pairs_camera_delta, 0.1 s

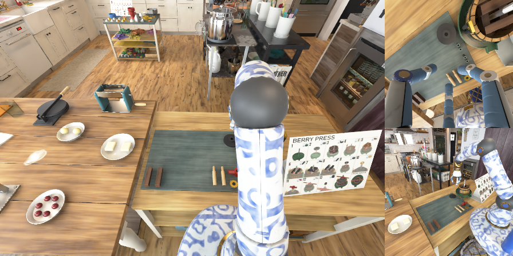R 203 -25 760, 1 63 78, 44 69 -57, 45, tips 0 -35 146, 25 14 146, -25 14 145. Base. Camera 795, 0 -68 -74

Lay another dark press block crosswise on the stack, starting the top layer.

position x=-55 y=+18 z=-19 rotation rx=-1.0 ry=-6.2 rz=-7.2 grip=+1 thumb thumb_x=+0 thumb_y=+2 thumb_z=+0 index index_x=+2 index_y=+1 index_z=+0 middle middle_x=-2 middle_y=+1 middle_z=+0
